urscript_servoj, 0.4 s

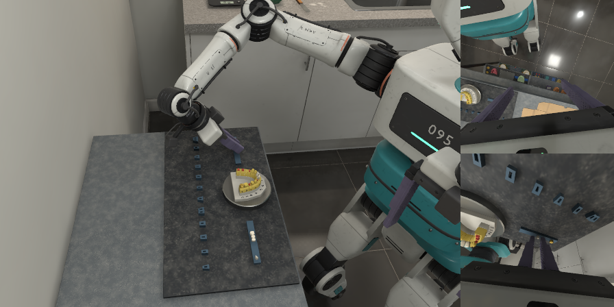R joints 112 54 -133 83 -57 104 24, 339 -391 895, -64 5 -77, -9 -100 0, 16. L joints 121 39 -82 115 124 -103 82, 322 137 1094, 0 0 -100, 0 100 0, 128. Torso joints 317. Camera 746 226 1584, -38 -61 -70, -86 51 3
servoj([1.9530, 0.9447, -2.3191, 1.4399, -0.9896, 1.8214, 0.4254]) # right
rq_move(224) # right
servoj([2.1131, 0.6830, -1.4372, 2.0157, 2.1694, -1.7949, 1.4312]) # left
rq_move(0) # left
set_torso([0.317])

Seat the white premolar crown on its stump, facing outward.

servoj([1.9572, 0.9457, -2.3181, 1.4412, -0.9889, 1.8259, 0.4270]) # right
rq_move(254) # right
